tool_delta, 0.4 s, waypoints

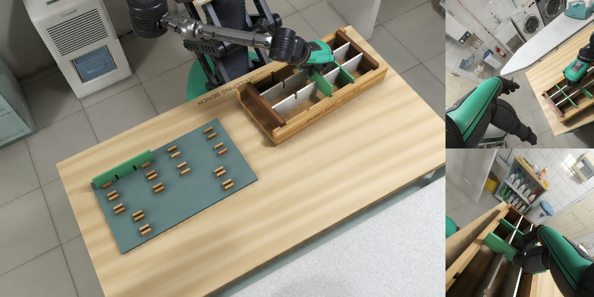R 154 949 783, 6 100 3, 83 -7 56, 0, tips 15 40 124, 23 55 125, 7 55 126, -10 42 56, -22 42 51. L 273 653 954, 0 100 0, -50 0 87, 96, tips 15 12 123, 21 -106 124, 4 -106 125, -13 -107 122, -28 -104 102. Camera 1038, -8 86 50, 100 9 0

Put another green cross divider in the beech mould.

R500499508500500500499t501512496i499494498m499494497r500500500l501500500 L500500500
